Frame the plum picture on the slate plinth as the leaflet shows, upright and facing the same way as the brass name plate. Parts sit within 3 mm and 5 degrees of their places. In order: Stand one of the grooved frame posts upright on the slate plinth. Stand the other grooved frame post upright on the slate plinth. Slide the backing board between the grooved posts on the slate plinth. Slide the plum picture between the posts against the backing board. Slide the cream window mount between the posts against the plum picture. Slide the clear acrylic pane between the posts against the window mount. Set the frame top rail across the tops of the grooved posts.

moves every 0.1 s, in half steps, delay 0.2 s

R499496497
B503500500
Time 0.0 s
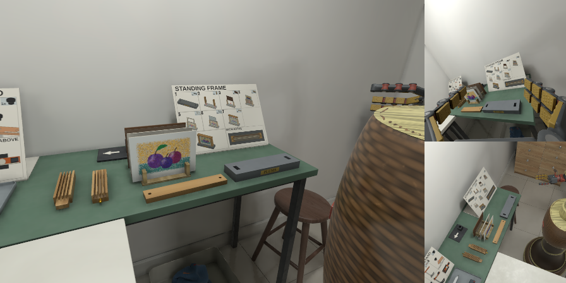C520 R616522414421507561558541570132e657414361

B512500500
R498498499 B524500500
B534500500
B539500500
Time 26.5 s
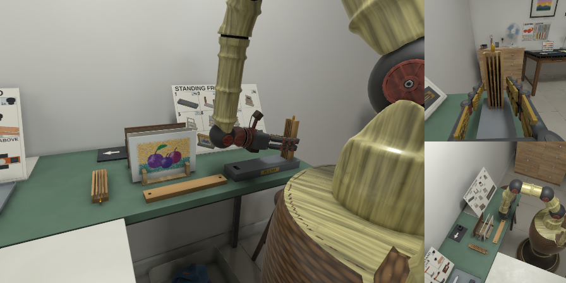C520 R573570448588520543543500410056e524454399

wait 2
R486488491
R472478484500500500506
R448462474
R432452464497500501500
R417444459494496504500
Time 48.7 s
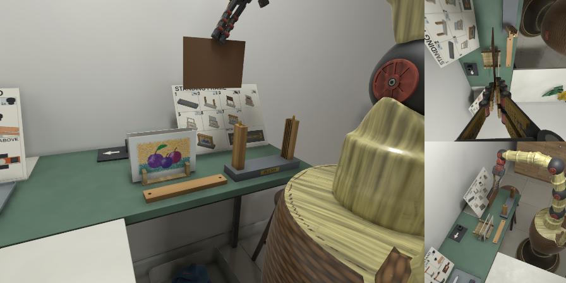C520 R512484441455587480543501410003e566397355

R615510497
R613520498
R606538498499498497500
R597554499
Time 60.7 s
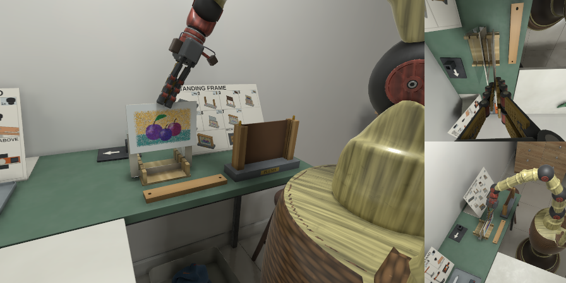C520 R470525418459589483543502410003e549402358

R569410515
R581422521498500499500
R592436523
R597446525
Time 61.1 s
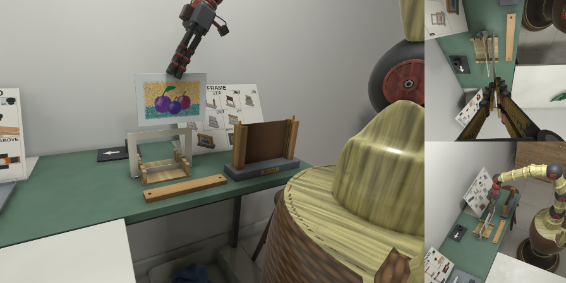C520 R478508420458589483543502410003e556398351

R603456527
R605462527499500497500
R607470526
R609478527
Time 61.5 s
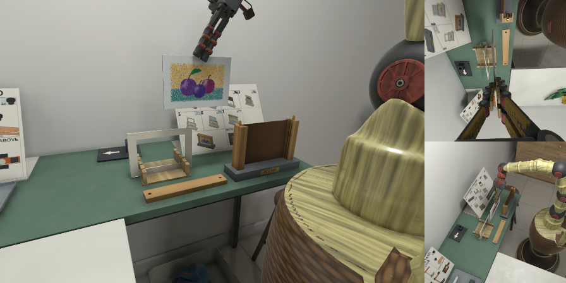C520 R497497425458589482542502409003e563396347

R609484527
R611488527499498497500
R611496527
R611502527499500497500
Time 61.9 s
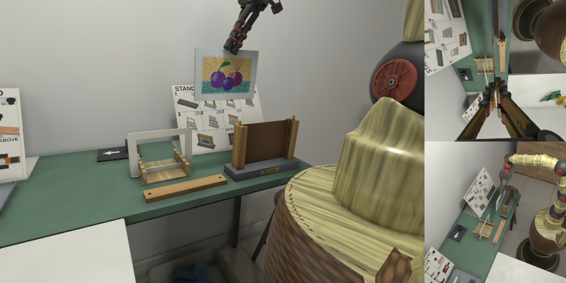C520 R518492430458589482542501409003e568396346

R607514526
R602528524
R581546517
R555558512
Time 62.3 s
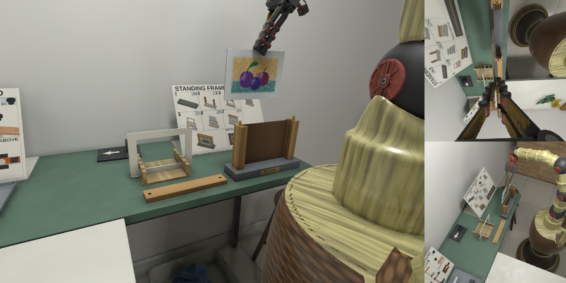C520 R540492436459589481543500409003e572397350

R528554505
R509542499
R501522496
Re499496515
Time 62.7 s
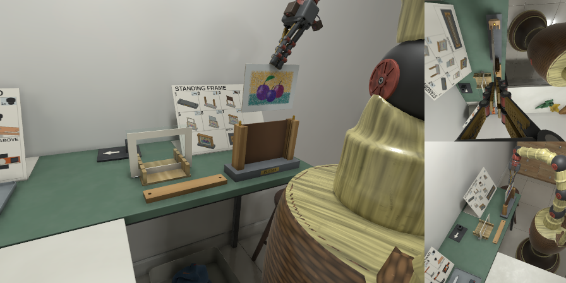C520 R553504440459589480543500410003e574399358

R501498496500500500500
hold
R501498498
R501502496
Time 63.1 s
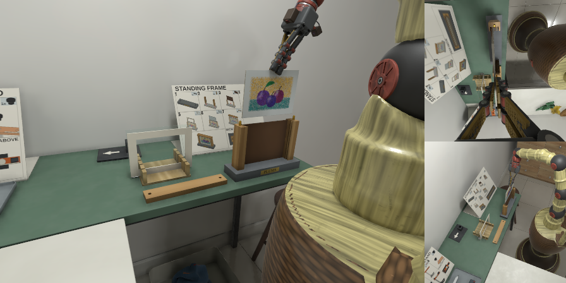C520 R553506439459589481543500410003e574399358

R500512494500498500500
R499520491
R500518494
R501514496
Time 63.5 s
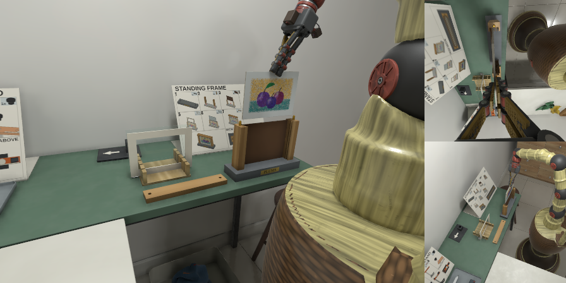C520 R553508439459589480543499410003e575399359

R501510498
R499510497
R499512496
R499508496
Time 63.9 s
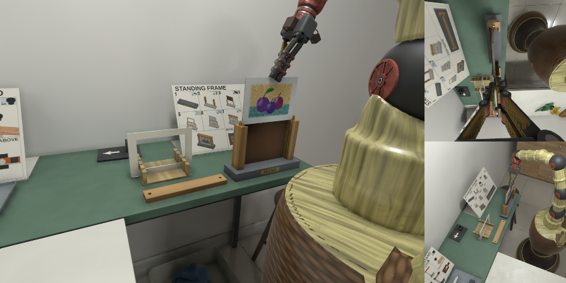C520 R553512439459589480544499410003e575400361

R501502496
hold
hold
hold
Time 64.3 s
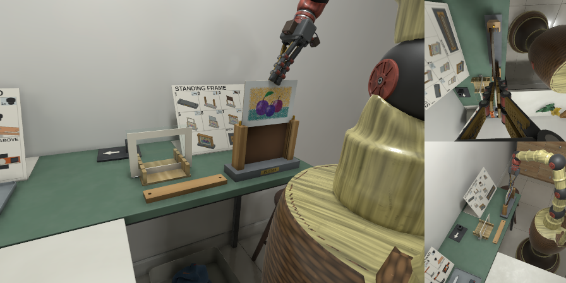C520 R553514439459589480544499410003e575400361

hold
hold
R498498495
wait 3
R501510498
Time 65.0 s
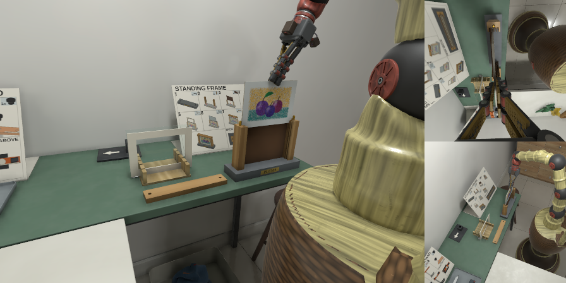C520 R552514438459589480544499410003e575400361

R500528500498500499500
R500552500
R500570500
R501582498
R501584496
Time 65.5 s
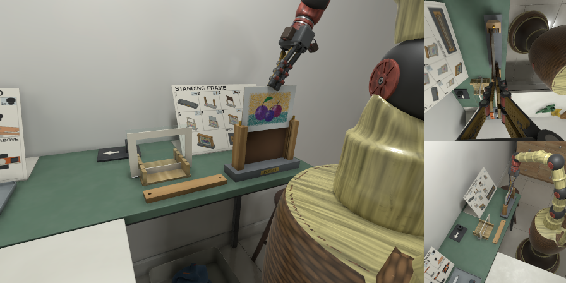C520 R552520439460589479544498410003e575402365

R501576496
R501564496
R501546498
R501528496
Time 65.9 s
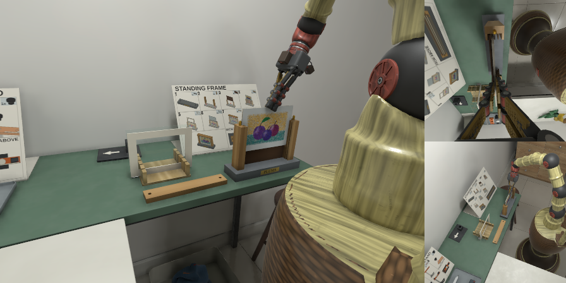C520 R552539439459589478544498410003e576408376

R501512496
hold
R499496497
hold
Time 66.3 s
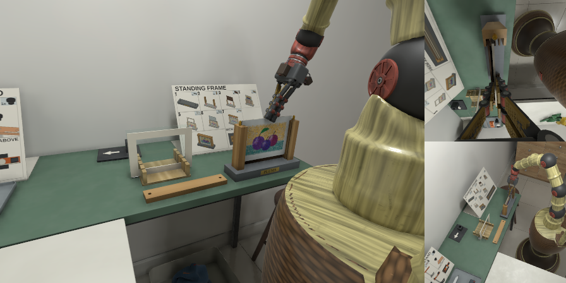C520 R553545439459589479544499410003e576410378

hold
hold
R501496496500500500510
R501496496500500500508
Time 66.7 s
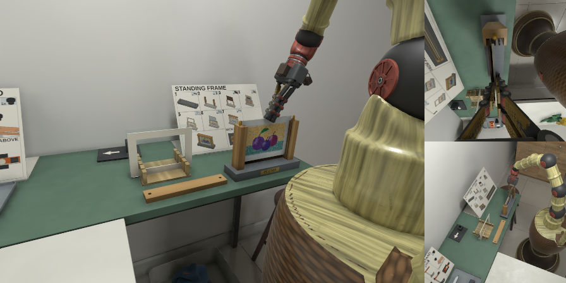C520 R552545439460589479544498410003e576410378

hold
hold
hold
hold
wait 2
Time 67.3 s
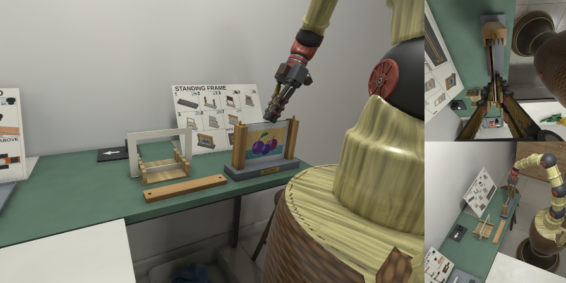C520 R552545439460589479544498410014e576410378

hold
R503480499
R502460501
R499432502
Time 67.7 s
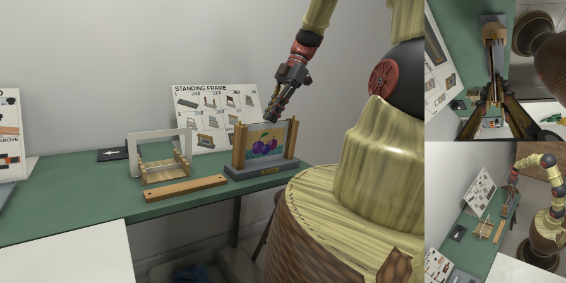C520 R553544439460589478544498410014e576409378

R488420498
R458418494
R424432487500500500500
R398450482
